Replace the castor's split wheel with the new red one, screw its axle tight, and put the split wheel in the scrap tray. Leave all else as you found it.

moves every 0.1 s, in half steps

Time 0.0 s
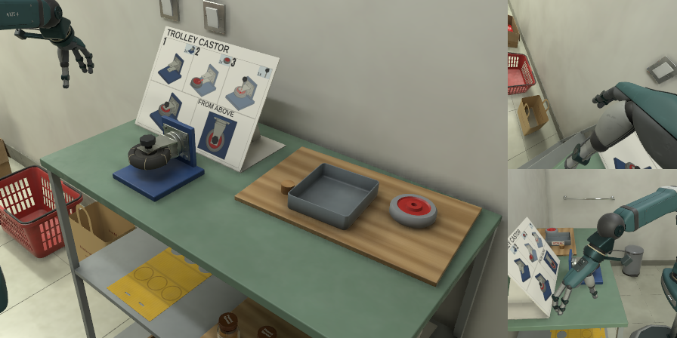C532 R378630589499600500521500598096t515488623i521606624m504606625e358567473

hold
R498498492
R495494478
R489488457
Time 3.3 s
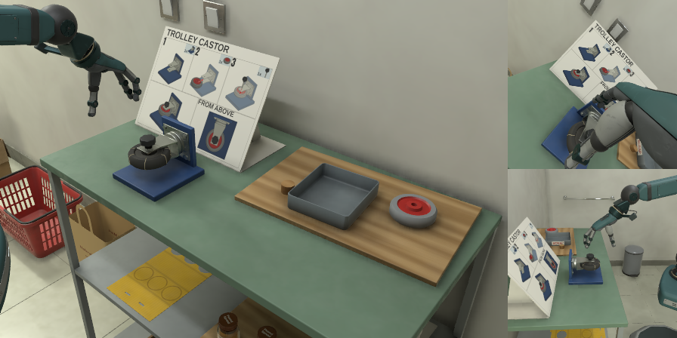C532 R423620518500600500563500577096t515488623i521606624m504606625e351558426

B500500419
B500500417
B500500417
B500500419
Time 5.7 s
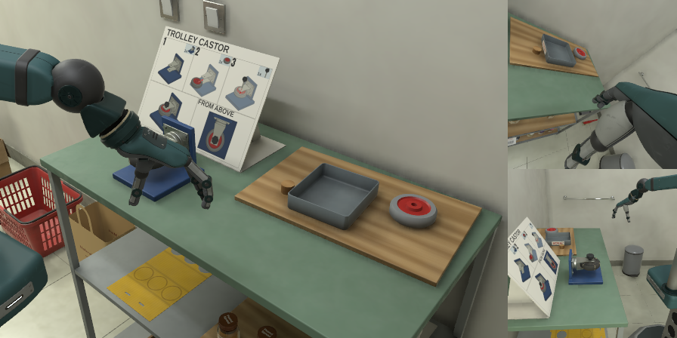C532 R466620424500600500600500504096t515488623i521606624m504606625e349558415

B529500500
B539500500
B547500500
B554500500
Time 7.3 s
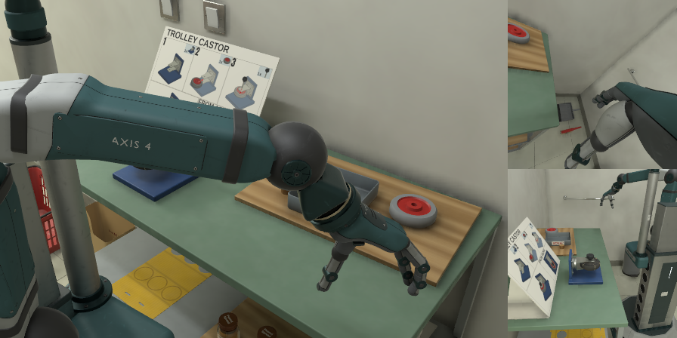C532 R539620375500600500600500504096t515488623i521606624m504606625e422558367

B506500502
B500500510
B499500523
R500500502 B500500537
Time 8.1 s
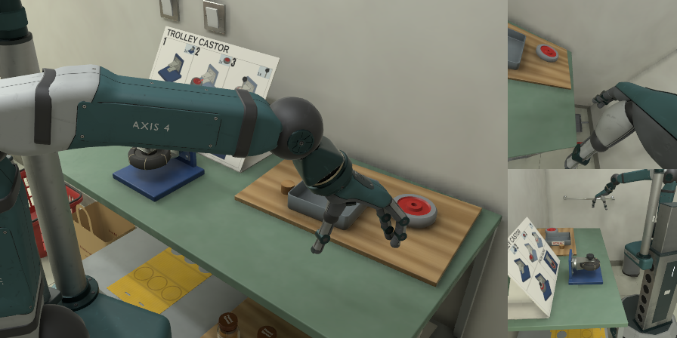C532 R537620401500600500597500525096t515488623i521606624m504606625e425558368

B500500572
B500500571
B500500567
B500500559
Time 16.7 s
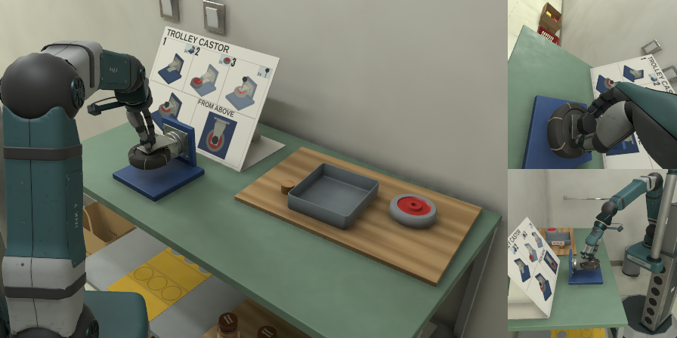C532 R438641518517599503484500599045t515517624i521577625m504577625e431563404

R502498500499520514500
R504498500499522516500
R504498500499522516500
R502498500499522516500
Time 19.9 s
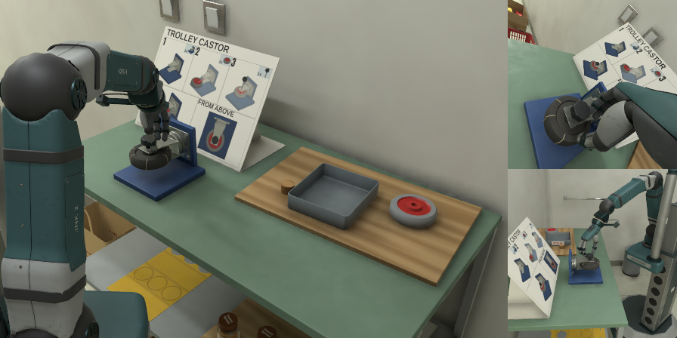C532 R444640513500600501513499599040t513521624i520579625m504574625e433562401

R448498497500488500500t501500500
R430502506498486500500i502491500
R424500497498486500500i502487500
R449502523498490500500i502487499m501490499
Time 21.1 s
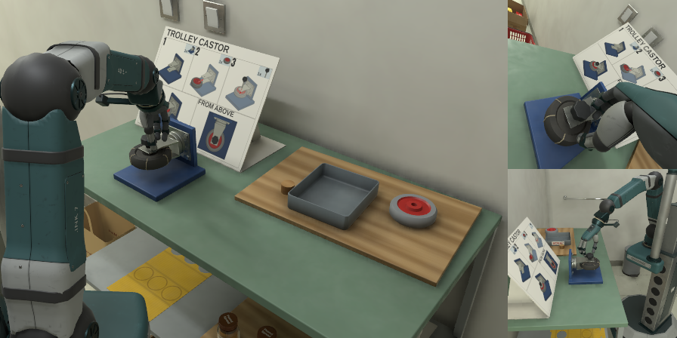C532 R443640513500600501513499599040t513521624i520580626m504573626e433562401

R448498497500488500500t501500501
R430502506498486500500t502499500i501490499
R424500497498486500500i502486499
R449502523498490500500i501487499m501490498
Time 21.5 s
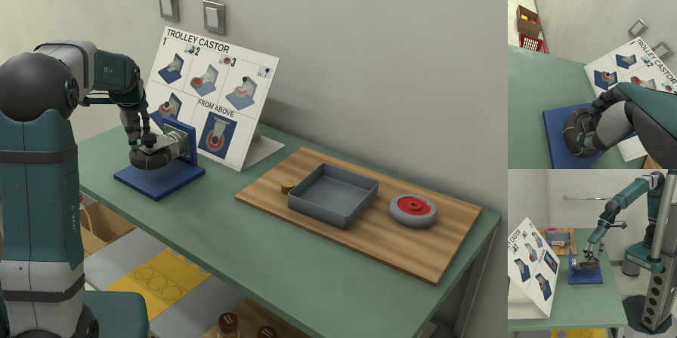C532 R431640514500600500504500600041t515520624i521572625m504580627e431562400

R487504557i501497500m501486497
R527502544500506500500i500501500m500495499
R552500503500512500500i500503500m500499500
R563496490502512500500m500502500
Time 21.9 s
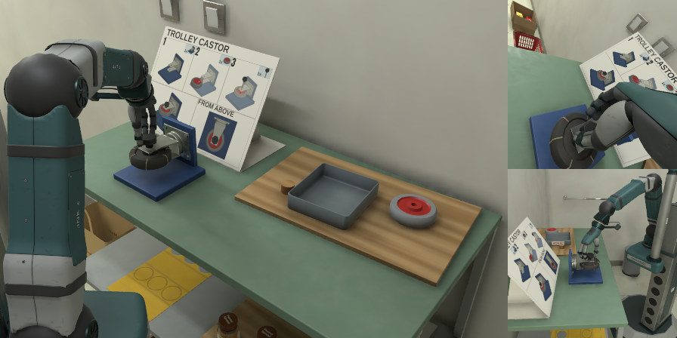C532 R438640520500600500509500600040t521517625i521572625m504571625e432565407

R564498496502512500500t494502500m500502500
R540500472500508500500t493507499
R506500440t495509499
R471496456500494498500t499502500
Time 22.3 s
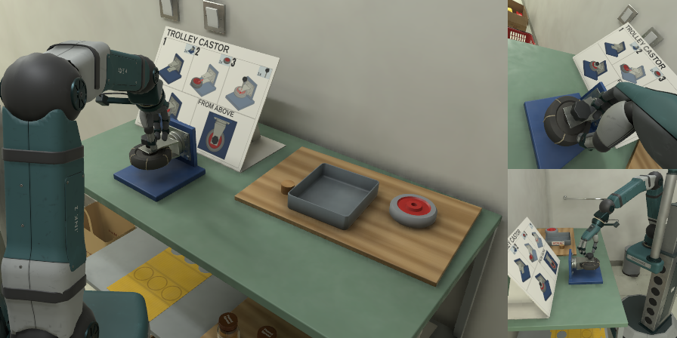C532 R444640513500600501513500599040t513521624i520580626m504573625e433562401

R452498499500490500500t501496500i500502500m500504500
R458502528498492500500
R476500529i502491499
R491500519
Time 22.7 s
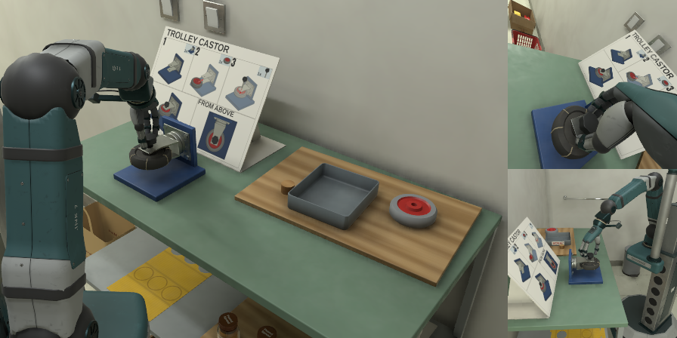C532 R438640517500600500509500600044t515517624i521576625m504577625e432563403

R498502508i500499500
hold
R500498500
R496500498500498500500t500504500i500497500m500496500
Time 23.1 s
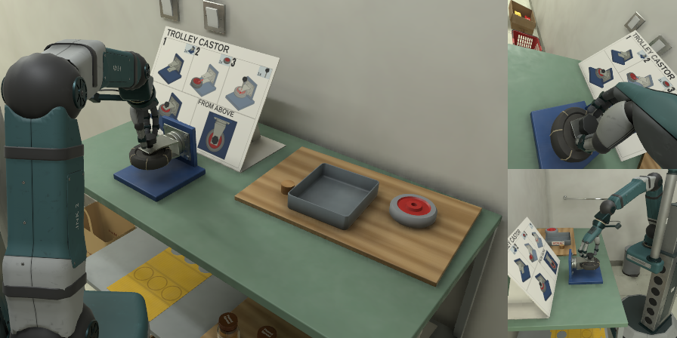C532 R438640518500600500508500600045t515517624i521576625m504577625e432564404

R473498480500494500500t501508500i500495500m500498500
R452496469500490500500t500503500i500498500m500497500
R468496506t501509499i500495499m500496499
R495498546500500500500t501518496i500489498m500489498
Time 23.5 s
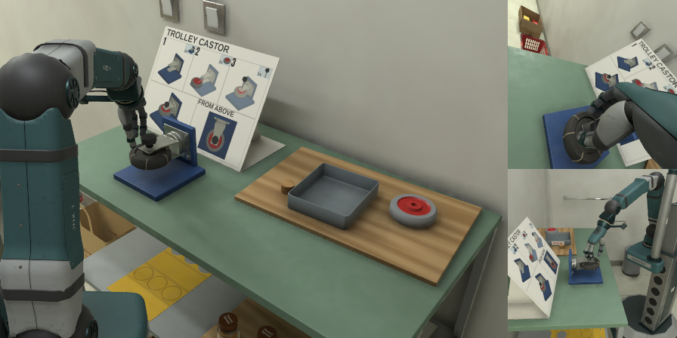C532 R431639517500600500504500600033t516524624i521571625m504574625e430563402

R530502536500506500500t502523494i499485497m500490498
R554500501500510500500t499493501i500505501m500500501
R565496492502512500500t496484503i500510502
R570498496502512500500t489477504
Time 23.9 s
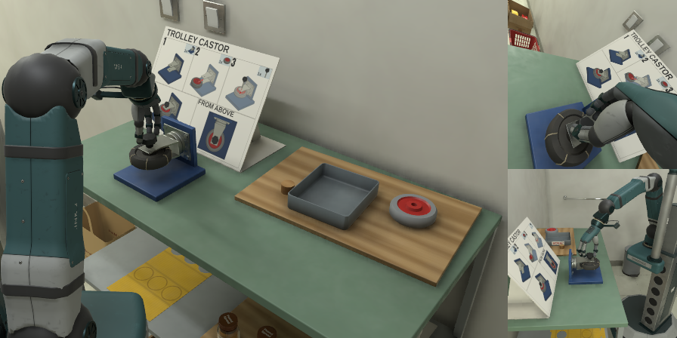C532 R441639519500600500511500599040t530517624i521571625m504572625e432564406

R552502469500508500500t485488502
R511504445t487499500m500501500
R468498462500494500500t496504500
R446498499500488500500t499507499
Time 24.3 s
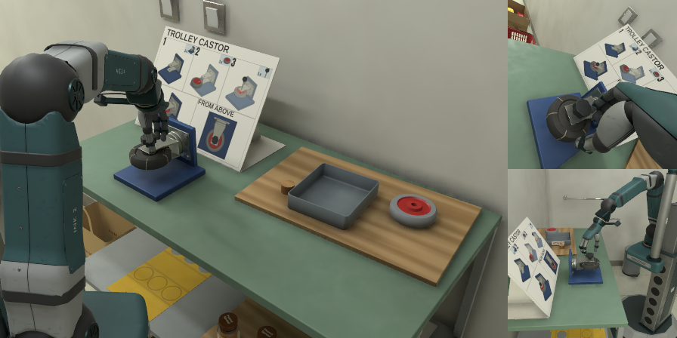C532 R443640513500600500512500599046t513515625i518581626m504573625e433562399

R429502510500486500500i502494499
R422500499498486500500i503489499
R449502521498490500500i502487499
R487504551i501496500m502486498
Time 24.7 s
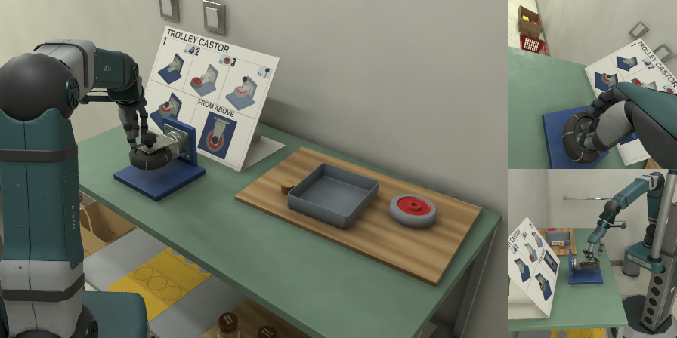C532 R431640517500600500504500600038t515520624i521571625m504575626e431563402

R526502538500506500500i500501500m501494499
R552500501500512500500m500499499
R563496490500512500500m500501500
R564498496500512500500
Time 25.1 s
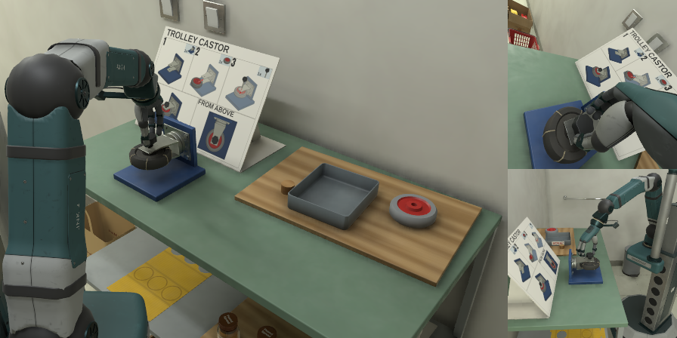C532 R442640519500600500511500599042t517516625i521573625m504572625e433564406

R540500472500508500500t495505500
R505498444t498504500
R472496462502494498500t500501500
R448500499500488500500
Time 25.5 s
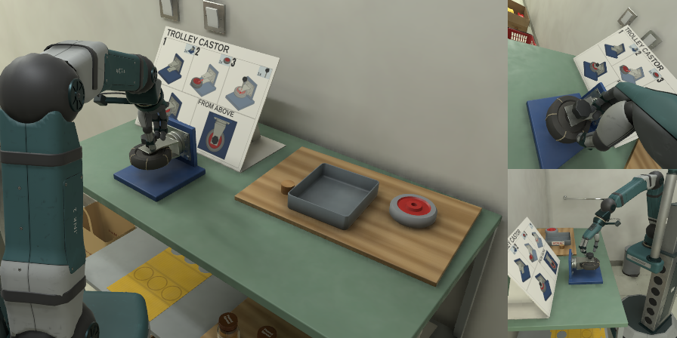C532 R443639513500600501512499599041t514521624i519581625m504573625e433562399

R430502506498486500500
R426502500498486500500i502488500
R451504521498490500500i501488500
R489506551498498500500i500496500m500488498
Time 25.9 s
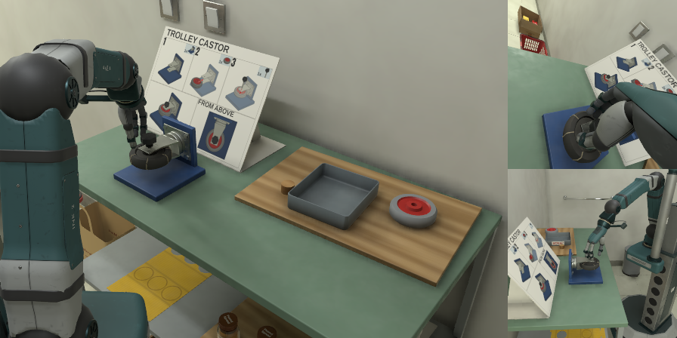C532 R431639517500600500504500600037t515520624i521571625m505574625e431563402

R528504538498506502500i500501500
R552500503500510500500m500499500
R563494492502512500500m500501501
R562498498502512500500i500501500
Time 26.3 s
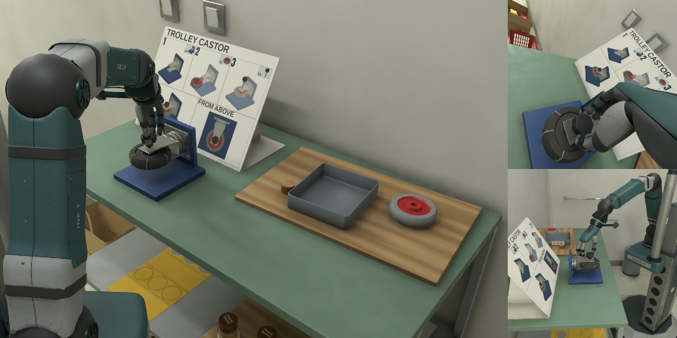C532 R442639520500600500512500599040t515517625i521573625m504573625e433564406

R538502472500508500500t499505499m500501500
R505498442t500503500
R472496460500494500500t500501500
R448500499500488500500
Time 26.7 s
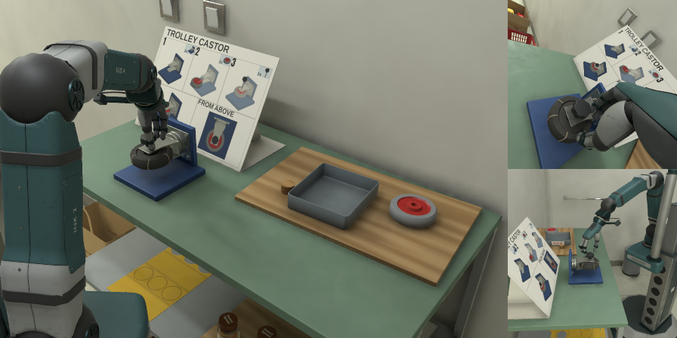C532 R443639513500600501512499599041t515521624i519580626m504573625e433562399

R431506508498486500500
R426504500498486500500i502489499
R451506521498490500500i501489499m501492499
R489506551498498500500i500497500m500488499
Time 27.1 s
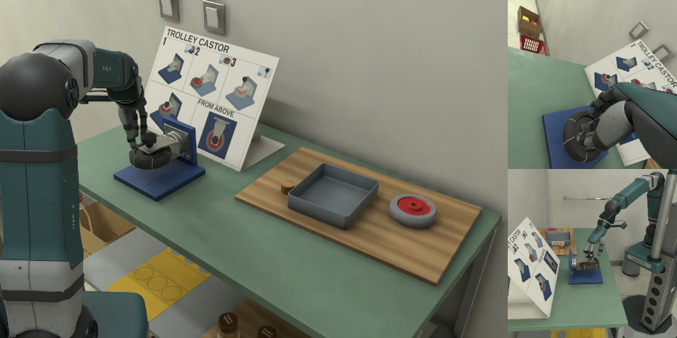C532 R432639517500600500504500600037t515521624i522571625m504574625e431563402

R526504538498506502500i500501500
R546500501500510500500t500496500i500506500m500503500
R533496482m500505500
R515498487t498498500
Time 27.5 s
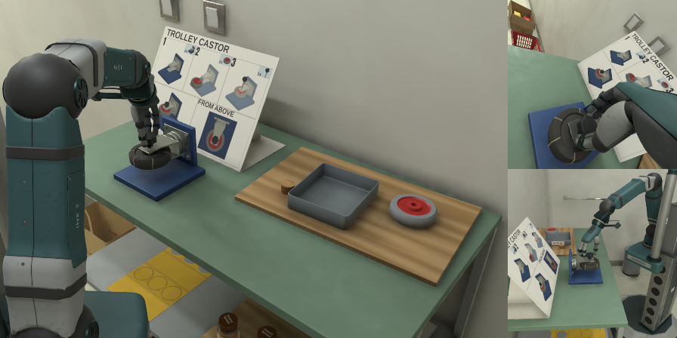C532 R438640518500600500509500600044t515517624i522576625m504576625e432564405

R502500494500496496500
R498500496502492494500m500501500
R498500498503486490500t500501500
R498500498503478484500t500501500
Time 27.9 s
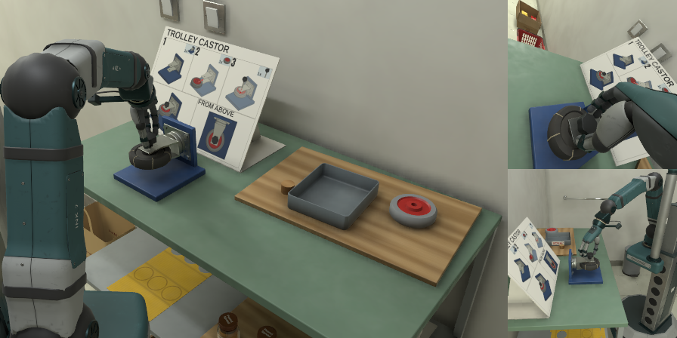C532 R438640518506600502500498600045t515516625i522577625m504577625e432563403

R496500498505474480500
R496500498505474480500
R496502498505474480500
R496502498505474480500
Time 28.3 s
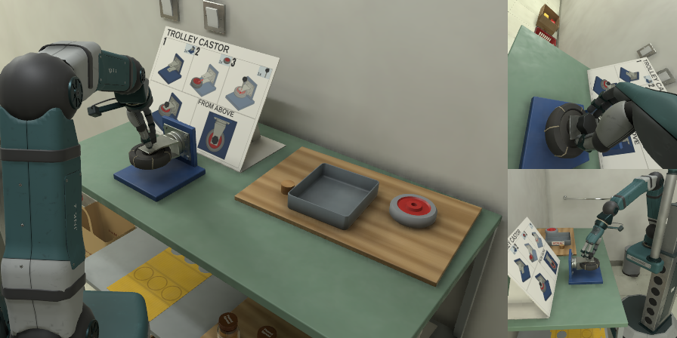C532 R438640518521597509480496598045t515517625i522577625m504577625e431563402

R496502498505474478500
R496502496505474478500
R496500498505476478500
R496502498505476478500
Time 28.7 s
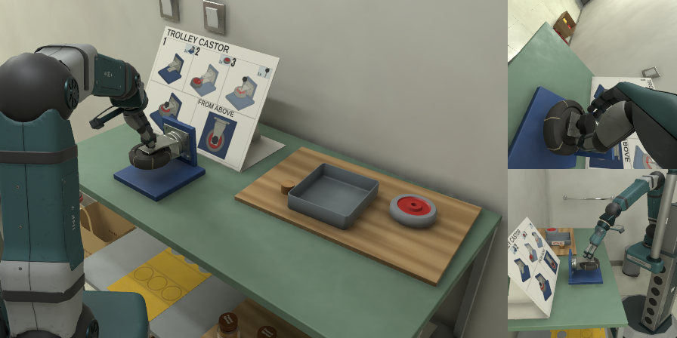C532 R438640518534592518460497592045t515517625i522577625m504577625e431562400

R496502498505478480500
R496502496505480482500
R498500496503486486500
R500500498500492492500
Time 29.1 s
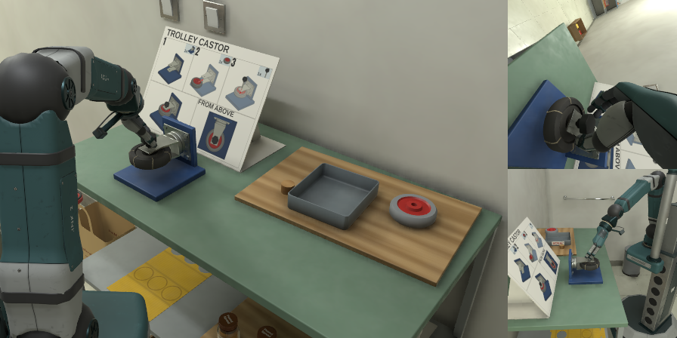C532 R438640517542587526449500586045t515517625i522577625m504577625e430562398

R500500500500496496500
hold
R500500500
hold
Rt500505500i500496500m500495500
hold
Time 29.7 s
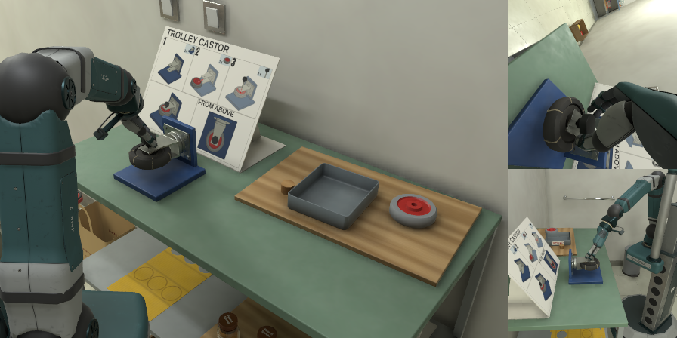C532 R438640517543586526448500585044t515518625i522576625m504576625e430562398

Rt500505500i500496500m500495500
Rt500505500i500496500m500495500
Rt500500499i500496500m500495500
Rt500499500i500496500m500495500
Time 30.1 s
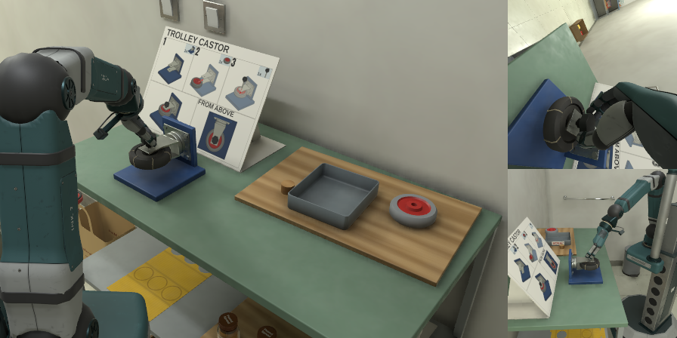C532 R438640517543586526448500585034t515522625i522571625m504569625e430562398

Rt500501500i500501500m500499500
Rt501510498i499497499m500499499
Rt501518496i499493498m500497498
Rt501522495i499488498m500494498
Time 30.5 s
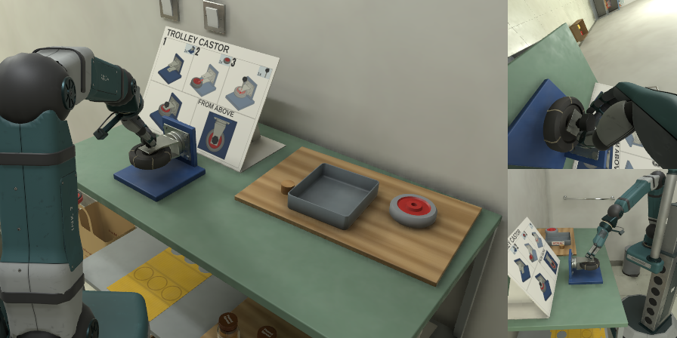C532 R438640517543587526448500585031t515523624i521570625m504569625e430562398

Rt501519495i500488497
R498496500m500493498
R498492500
R500490500t501519495
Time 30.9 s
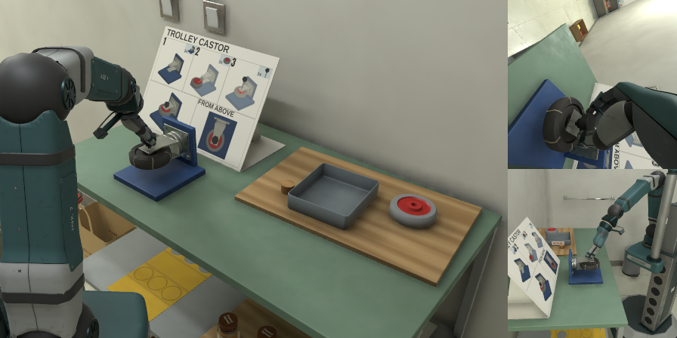C532 R438639517543587526448500585030t515524624i522570625m504568625e430561398

R500492498
hold
hold
R500500500
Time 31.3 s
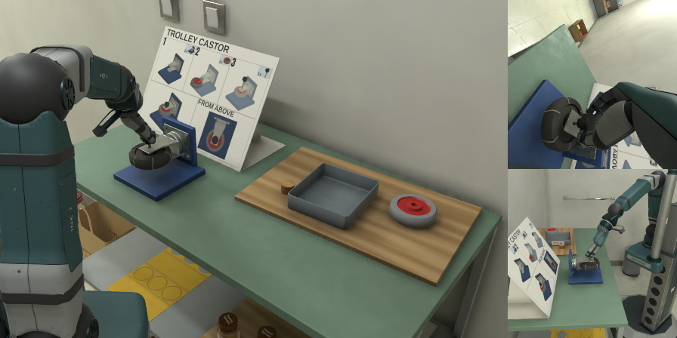C532 R438638517543586526448500585030t515524624i522570625m504568625e430561397

hold
R500496500
R500480500
R500462500
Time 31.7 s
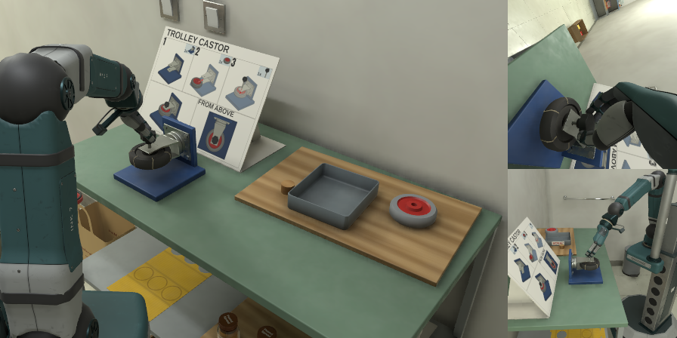C532 R438637517543587526448500585030t515524624i522569625m503568625e430561397

R500444498
R504436496502504504500
R512452493503514512500
R521478489503522518500t502518495i499488497m501494498
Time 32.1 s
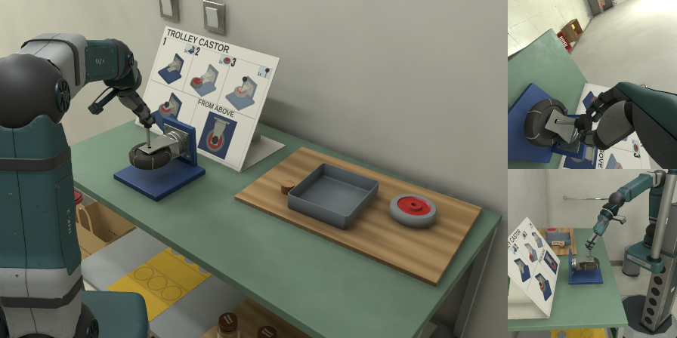C532 R439625516541588525452497588028t514525624i522569625m503567625e430560393

R523496487503526522500
R525502487505528522500
R527502486507530522500
R527504486507530524500
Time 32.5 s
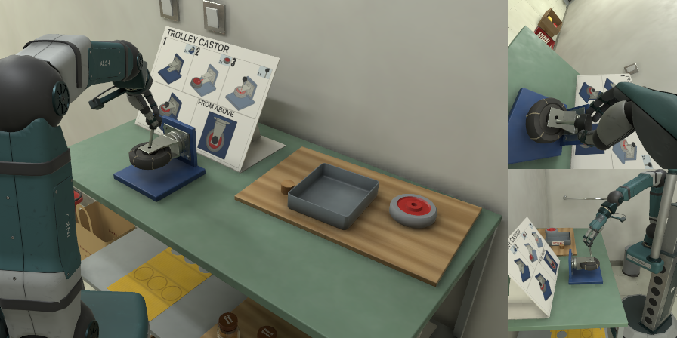C532 R443625513530593521473487595028t515525624i522569625m504567625e431559390

R527504486505528522500
R527506486505528522500
R527504484507528522500
R527506484509528523500
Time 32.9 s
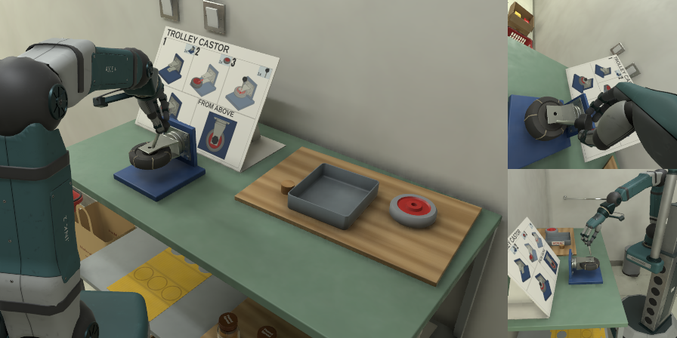C532 R448627510517597520497480598028t515525624i522569625m504567625e431559387

R525508485509528523500
R527510484507528522500
R527512484507528522500
R527514484509528523500
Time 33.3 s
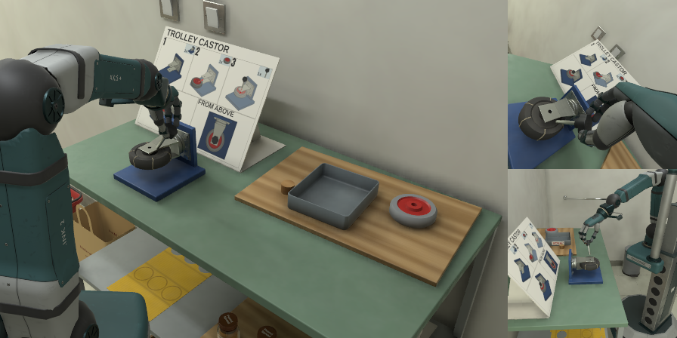C532 R453629507504597524522476595028t515525624i522569625m504567625e432559384

R527518484509528523500
R527520484509528523500
R527522482509528523500
R525524481511528523500
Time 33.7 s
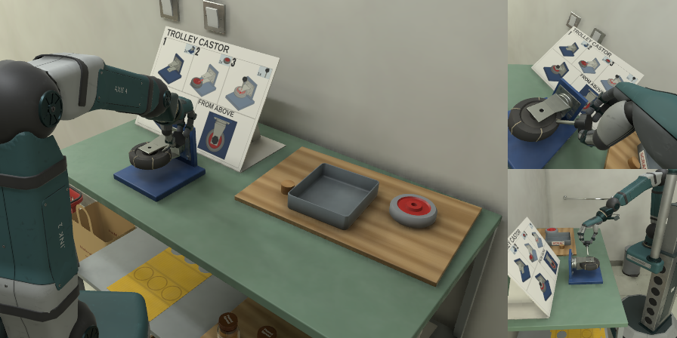C532 R458633504492595531545476586028t515525624i522569625m504567625e432558382

R525528481511528523500
R527534482511526523500
R527536484511526523500
R525536483511526525500
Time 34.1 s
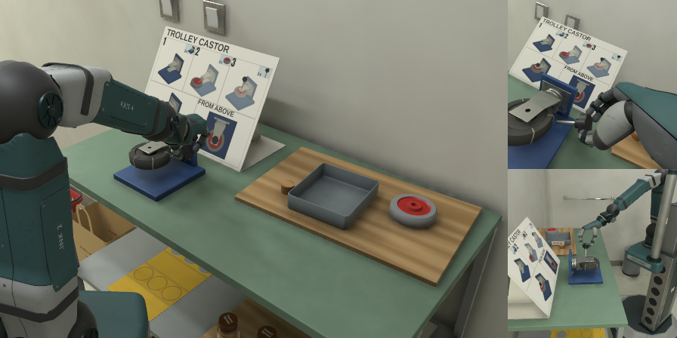C532 R463640501482589541566480573028t515525624i522569625m504567625e432558382

R525536481511526523500
R527536480511526523500
R527538482513526523500
R525538481513526523500
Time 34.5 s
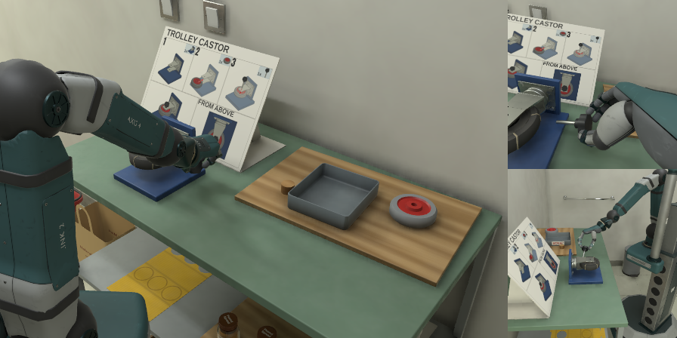C532 R468648497476581553582488556028t515525624i522569625m504567625e434559385

R525538481513526523500
R523536481513524521500t504518496i498487497
R519534485509518517500
R515532489507514512500
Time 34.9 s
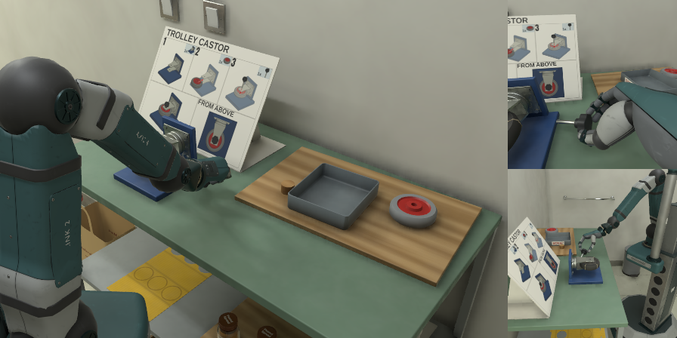C532 R473655494473572564591497541028t516526624i521570625m504567625e436559389

R508532492504508508500
R504530498502504504500
R502528498t501518495
R502524498
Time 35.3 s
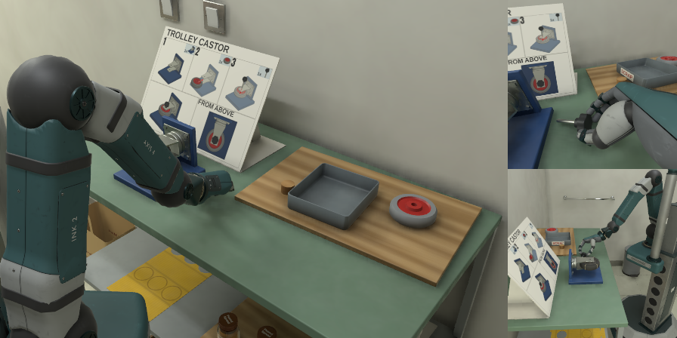C532 R474662494473569567593500537028t516526624i521570625m504567625e438561394

R500514498
R500504500
R500502500
hold
Rt500513497i500490498m501496499
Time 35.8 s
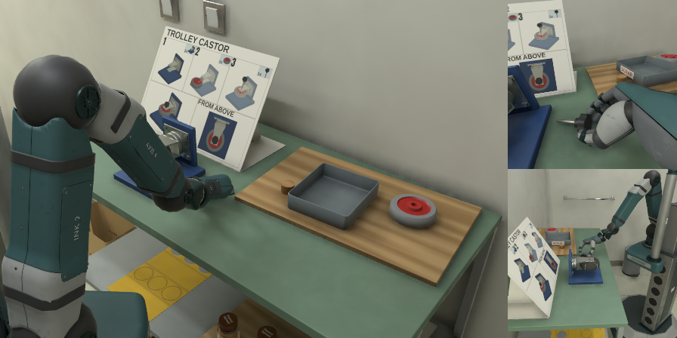C532 R474664493473569567593500537028t516526624i521570625m504567625e439561395

Rt500505499i500497499m500499499
Rt500499500i500501500m500501500
Rt500497500i499503500m500503500
Rt500495500i499505500m500506500
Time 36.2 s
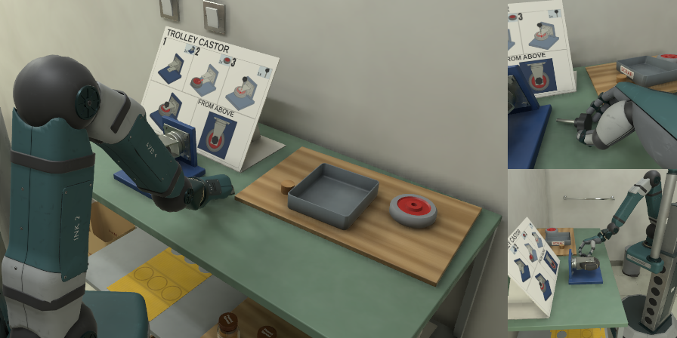C532 R474664493473569567593500537031t516524624i521572625m504568625e439561395

Rt499490500i500510500m500512500
Ri500507500
Rt499495500i500502500m500506500
Ri500499500
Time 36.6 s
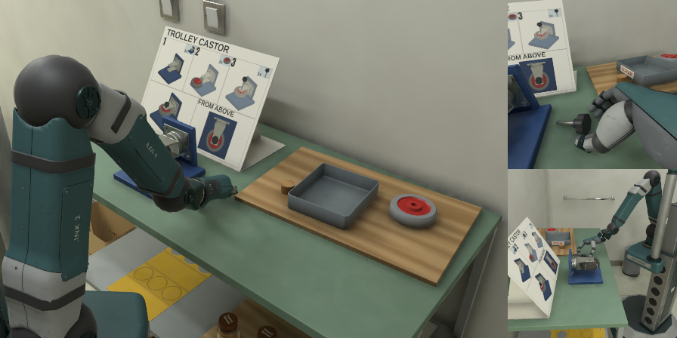C532 R474664494473569567593500537049t515515624i521579625m504579625e439561395

hold
R500498500t500495500i500505500m500505500
R500486500t500494500
R500470500t500495500
R500452500
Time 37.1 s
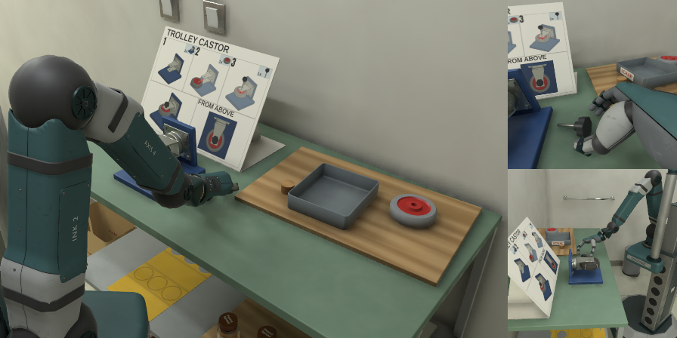C532 R474661494473569567593500537058t515510624i521583625m504583625e438561393

R500444500
R500452500
R500466500
R500484500
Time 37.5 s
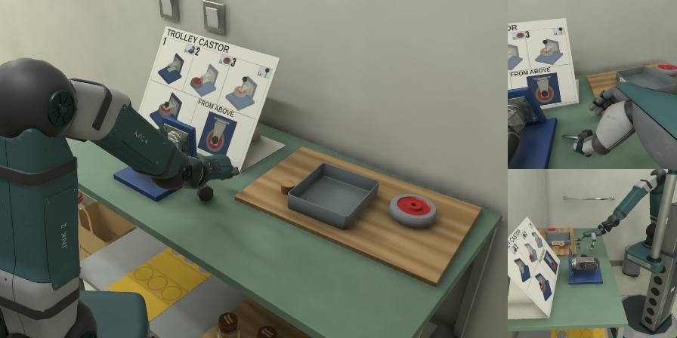C532 R474651494473569567593500537059t515510624i521584625m504584625e435559385

hold
hold
Ri500501500
Rt500494500i500508499m500504500
Rt499479498i500523495m500516498
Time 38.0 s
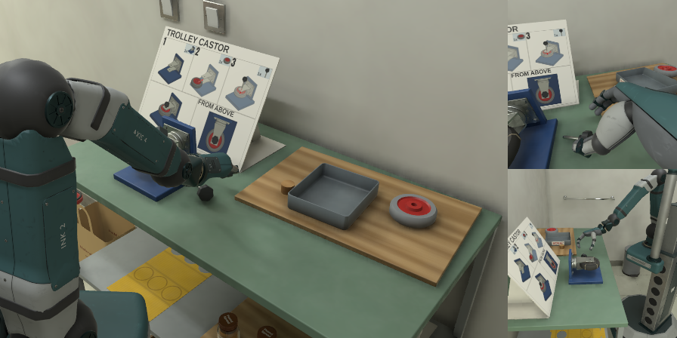C532 R474650494473569567593500537065t515507625i521588625m504586625e434559385

Rt499466492i500536488m500527494
Rt501462483i500535484m501535488
Rt500474485i500524487m501531486
Rt499487489i500512492
